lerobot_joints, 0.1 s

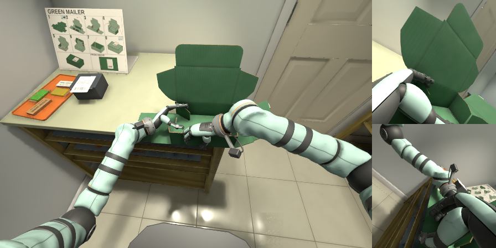R joints 59 41 -54 112 87 -63 9, 424 19 877, 3 16 -99, 17 97 17, 35, tips 13 16 104, 18 63 105, 3 63 105. L joints 21 16 -7 95 106 -49 24, 520 70 896, -3 -100 -8, -99 4 -12, 81, tips 13 6 103, 18 -89 104, 3 -90 105. Torso joints 214. Base. Head 7 43. Camera 152 9 1329, 61 9 -79, 12 -99 -2
{"right_j1.pos": 59.2, "right_j2.pos": 40.6, "right_j3.pos": -54.2, "right_j4.pos": 111.7, "right_j5.pos": 87.4, "right_j6.pos": -63.0, "right_j7.pos": 9.3, "right_grip.pos": 43, "right_thumb_x.pos": 12.7, "right_thumb_y.pos": 15.9, "right_thumb_z.pos": 104.0, "right_index_x.pos": 18.0, "right_index_y.pos": 63.3, "right_index_z.pos": 105.2, "right_middle_x.pos": 3.3, "right_middle_y.pos": 63.0, "right_middle_z.pos": 105.2, "left_j1.pos": 20.5, "left_j2.pos": 16.3, "left_j3.pos": -6.9, "left_j4.pos": 95.3, "left_j5.pos": 106.2, "left_j6.pos": -48.9, "left_j7.pos": 24.1, "left_grip.pos": 100, "left_thumb_x.pos": 13.1, "left_thumb_y.pos": 5.5, "left_thumb_z.pos": 103.0, "left_index_x.pos": 17.6, "left_index_y.pos": -88.6, "left_index_z.pos": 104.4, "left_middle_x.pos": 3.5, "left_middle_y.pos": -89.9, "left_middle_z.pos": 105.3, "t1.pos": 213.7, "forward.pos": 0.0, "left.pos": 0.0, "turn_left.pos": 0.0, "pan.pos": 6.9, "tilt.pos": 43.0}

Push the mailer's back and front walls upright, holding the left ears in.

{"right_j1.pos": 53.5, "right_j2.pos": 48.1, "right_j3.pos": -51.9, "right_j4.pos": 118.6, "right_j5.pos": 87.8, "right_j6.pos": -60.2, "right_j7.pos": 6.6, "right_grip.pos": 43, "right_thumb_x.pos": 12.7, "right_thumb_y.pos": 15.8, "right_thumb_z.pos": 104.0, "right_index_x.pos": 18.1, "right_index_y.pos": 63.1, "right_index_z.pos": 105.2, "right_middle_x.pos": 3.3, "right_middle_y.pos": 64.0, "right_middle_z.pos": 105.2, "left_j1.pos": 20.5, "left_j2.pos": 16.1, "left_j3.pos": -6.6, "left_j4.pos": 94.0, "left_j5.pos": 107.5, "left_j6.pos": -49.4, "left_j7.pos": 23.4, "left_grip.pos": 100, "left_thumb_x.pos": 10.7, "left_thumb_y.pos": 5.7, "left_thumb_z.pos": 102.8, "left_index_x.pos": 17.6, "left_index_y.pos": -88.3, "left_index_z.pos": 104.4, "left_middle_x.pos": -8.6, "left_middle_y.pos": -89.9, "left_middle_z.pos": 104.2, "t1.pos": 212.9, "forward.pos": 0.0, "left.pos": 0.1, "turn_left.pos": 0.0, "pan.pos": 6.9, "tilt.pos": 43.0}
